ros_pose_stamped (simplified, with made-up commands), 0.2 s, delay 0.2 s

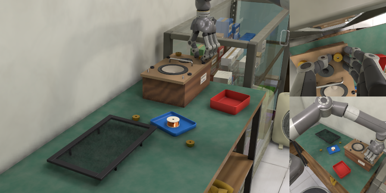R 525 -457 147, -3 2 -100, -85 52 3, 34, tips 0 -30 176, 30 27 178, 0 28 178, -30 27 178. Base. Camera 378 1218 683, 22 -88 -41, -97 -24 -1
pose: {position: {x: 0.5253, y: -0.4574, z: 0.1473}, orientation: {x: 0.490, y: -0.871, z: -0.015, w: 0.008}}
gripper: {position: 0.0345}
thumb: {thumb_x: 0.0000, thumb_y: -0.0301, thumb_z: 0.1763}
index: {index_x: 0.0303, index_y: 0.0270, index_z: 0.1780}
middle: {middle_x: 0.0000, middle_y: 0.0276, middle_z: 0.1783}
ring: {ring_x: -0.0303, ring_y: 0.0275, ring_z: 0.1780}
base: {forward: 0.0000, left: 0.0000, turn_left: 0.000}

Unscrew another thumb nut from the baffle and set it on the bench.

pose: {position: {x: 0.5258, y: -0.4576, z: 0.1473}, orientation: {x: 0.490, y: -0.872, z: -0.014, w: 0.008}}
gripper: {position: 0.0227}
thumb: {thumb_x: 0.0000, thumb_y: -0.0241, thumb_z: 0.1763}
index: {index_x: 0.0303, index_y: 0.0220, index_z: 0.1780}
middle: {middle_x: 0.0000, middle_y: 0.0226, middle_z: 0.1783}
ring: {ring_x: -0.0303, ring_y: 0.0225, ring_z: 0.1780}
